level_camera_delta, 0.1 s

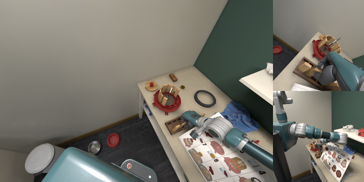R 289 640 233, 0 100 0, -38 0 93, 0, tips 15 34 124, 18 54 126, 6 44 70, -10 41 63, -21 39 56. Base. Camera 763, 0 80 60, 100 0 0

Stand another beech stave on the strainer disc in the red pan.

R500487504500505500500t502514495i501486495m500500497r500500497l501501498
